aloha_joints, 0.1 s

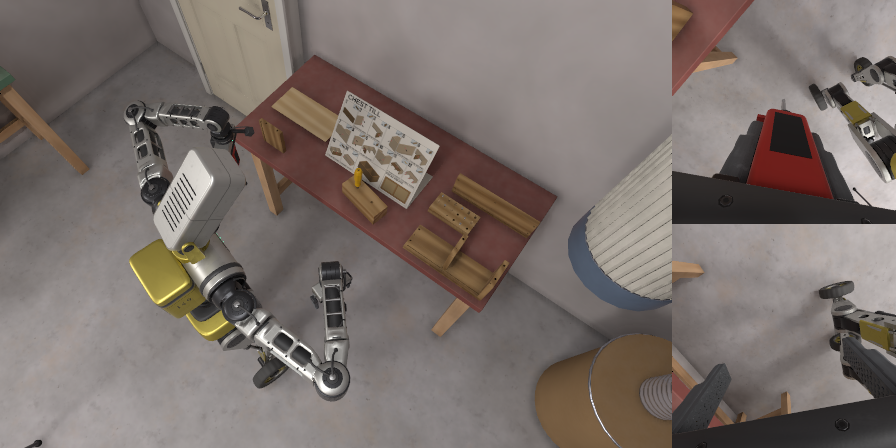R joints 94 79 -98 136 88 -86 -30, 295 -282 202, -1 1 -100, -100 6 1, 110. L joints 99 76 -79 131 105 -104 14, 308 282 312, 0 0 -100, -68 -73 0, 42. Torso joints 476. Base. Camera 69 -627 1580, 26 35 -90, 78 -62 -2
[1.725, 1.322, -1.372, 2.278, 1.836, -1.808, 0.242, 0.38, 1.633, 1.385, -1.718, 2.374, 1.531, -1.507, -0.524, 1.00, 0.476, 0.000, 0.000, 0.000]

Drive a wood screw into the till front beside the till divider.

[1.724, 1.321, -1.373, 2.272, 1.835, -1.809, 0.237, 0.29, 1.633, 1.378, -1.719, 2.368, 1.531, -1.507, -0.523, 1.00, 0.476, -0.042, 0.002, -0.080]
